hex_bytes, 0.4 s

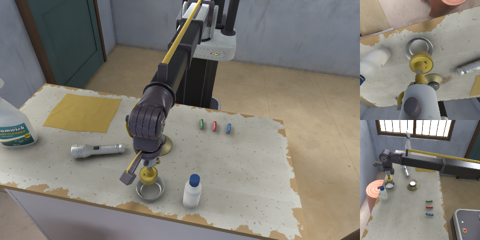R -49 548 365, 0 100 0, -99 0 17, 0. Camera 636, 4 69 73, 100 -6 0

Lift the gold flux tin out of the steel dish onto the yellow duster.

5B5AC77FA800800800FFF
